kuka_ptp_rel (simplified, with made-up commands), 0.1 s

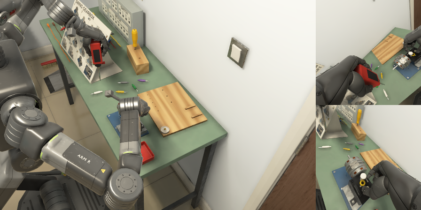R joints 62 57 -70 123 64 -55 38, 404 -119 99, -14 22 -97, 85 53 0, 15, tips 15 26 124, 15 67 125, 6 44 74, -10 40 66, -22 39 59. L joints 112 46 -82 135 78 -89 79, 364 113 286, 0 0 -100, -98 17 0, 35, tips 5 -20 123, 22 -69 125, 5 -71 126, -13 -71 122, -27 -67 109. Torso joints 283. Base. Camera 77 -841 992, 37 59 -72, 86 -51 3

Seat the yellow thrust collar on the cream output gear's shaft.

R: PTP_REL {A1 -0.23, A2 -0.20, A3 -0.11, A4 0.03, A5 -0.48, A6 0.06, A7 0.28}
R: GRIP(7.9)
R: SET_thumb({thumb_x 0.2, thumb_y 7.9, thumb_z -2.2})
R: SET_index({index_x 1.2, index_y -8.1, index_z -2.3})
R: SET_middle({middle_x 0.0, middle_y -0.1, middle_z -2.2})
R: SET_ring({ring_x 1.0, ring_y 0.0, ring_z -2.1})
R: SET_little({little_x 0.1, little_y 0.0, little_z -1.1})
L: GRIP(20.2)
